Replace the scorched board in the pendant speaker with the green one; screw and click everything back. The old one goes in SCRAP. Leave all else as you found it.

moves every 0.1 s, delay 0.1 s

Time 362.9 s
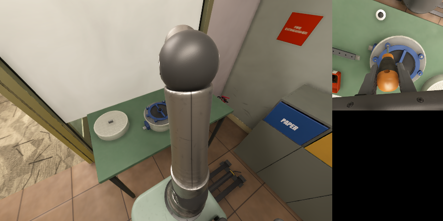C547 R510610387500600500432500427031e507525300

R500502500500536500500
hold
R500502500500503500500
hold
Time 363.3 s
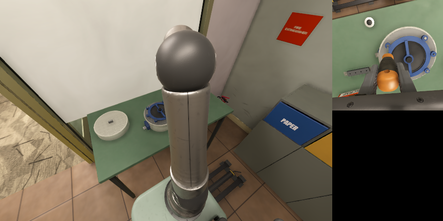C547 R510610387500600500408500461031e505525300

R500501500500497500500
R500496500500476500500
R500491500500454500500
R499493500500444500500
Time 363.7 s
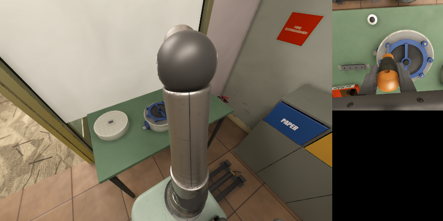C547 R510609387500600500427500431031e507525300

R499499500500441500500
R500502500500441500500
R501502500500441500500
R500502500500441500500
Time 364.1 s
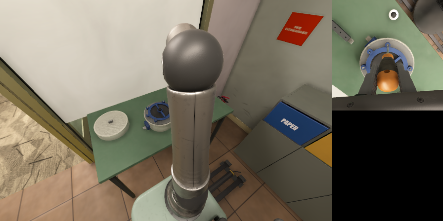C547 R510609387500600500508500400031e508525300

R499502500500441500500
R499501500500441500500
R500500500500441500500
R500499500500441500500
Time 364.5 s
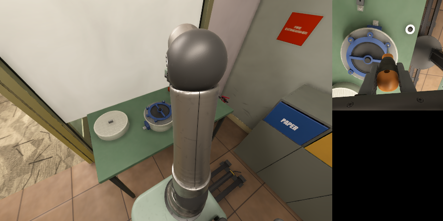C547 R510609387500600500583500444031e510525300

R500499499500441500500
R500500499500441500500
R500500500500441500500
R500500500500441500500
